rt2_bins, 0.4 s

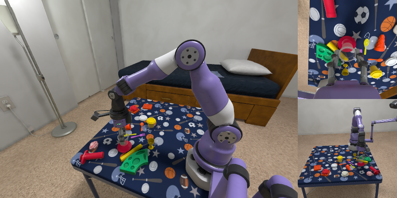R 328 92 557, 0 0 -100, 64 -77 0, 41. Camera 49 323 925, 47 -74 -47, -84 -54 0

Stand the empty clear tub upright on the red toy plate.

0 127 128 125 128 129 129 134
